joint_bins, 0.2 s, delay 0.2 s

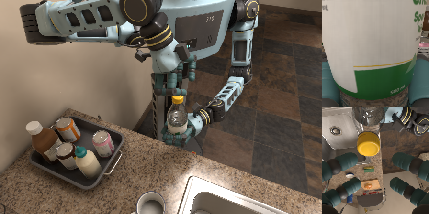R joints -28 107 60 125 -59 79 103, 392 -206 1283, 27 35 -90, -64 76 10, 37, tips 19 -27 111, 19 26 111, -19 26 111, -19 -26 111. L joints 22 3 -57 91 -93 24 -157, 393 -247 1088, 17 -99 1, -98 -17 -5, 9, tips 19 10 131, 19 -15 130, -19 -11 128, -19 10 128. Torso joints 816. Camera 696 -393 1608, -62 25 -74, 38 93 0

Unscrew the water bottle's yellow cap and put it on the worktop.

132 144 121 121 132 136 166 84 128 128 128 128 128 128 128 128 128 128 128 128 128 128 128 128 128 128 128 0 128 128 128 128 128 128 128 128 128 128 128 128 128
